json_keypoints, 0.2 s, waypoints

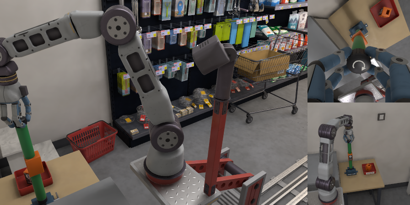R 739 -252 462, 0 0 -100, -54 -84 0, 22, tips 19 -19 145, 18 19 146, -18 19 145, -18 -19 145. Camera 770 646 926, -50 -74 -46, -83 56 0
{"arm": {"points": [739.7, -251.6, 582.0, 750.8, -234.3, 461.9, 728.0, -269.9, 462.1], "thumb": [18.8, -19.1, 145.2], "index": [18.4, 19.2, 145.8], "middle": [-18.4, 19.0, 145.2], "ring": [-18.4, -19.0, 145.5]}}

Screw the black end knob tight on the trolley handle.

{"arm": {"points": [740.2, -250.5, 582.0, 752.0, -244.5, 461.9, 728.1, -258.0, 462.0], "thumb": [18.8, -12.6, 143.2], "index": [18.4, 7.7, 141.8], "middle": [-18.4, 9.1, 141.7], "ring": [-18.4, -8.9, 141.9]}}
